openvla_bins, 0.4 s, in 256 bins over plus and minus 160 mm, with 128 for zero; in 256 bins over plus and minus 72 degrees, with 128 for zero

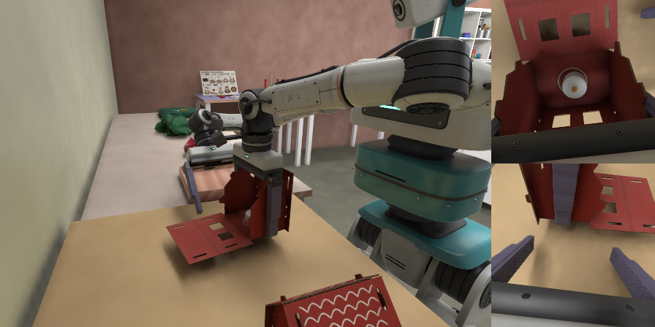R -54 104 777, 30 88 -37, -90 13 -41, 128. L 22 124 688, -1 94 33, -51 -29 81, 121. Base. Camera 394, 1 -94 -33

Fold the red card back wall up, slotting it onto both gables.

111 143 118 128 104 120 255 128 125 127 128 128 128 239 128 128 128
